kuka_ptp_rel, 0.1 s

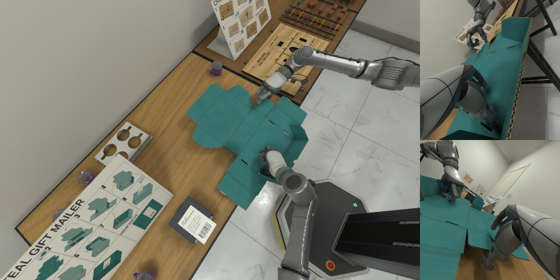R joints 30 33 -22 78 105 -60 -74, 665 -150 783, 18 53 -83, 17 81 56, 30, tips 14 18 122, 16 83 124, 7 47 80, -11 44 71. L joints 28 43 -75 115 -9 -49 49, 511 69 735, 30 2 -95, -67 72 -20, 20, tips 16 -26 120, 17 -78 122, 7 -47 79, -11 -44 70. Torso joints 719. Base. Camera 528 393 1548, 27 -31 -91, -81 -58 -4

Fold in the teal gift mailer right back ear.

R: PTP_REL {A1 1.22, A2 0.26, A3 -1.48, A4 0.28, A5 -1.29, A6 -0.30, A7 2.76}
R: GRIP(29.7)
L: PTP_REL {A1 2.00, A2 0.52, A3 -0.52, A4 0.41, A5 5.27, A6 -0.32, A7 -0.48}
L: GRIP(29.0)
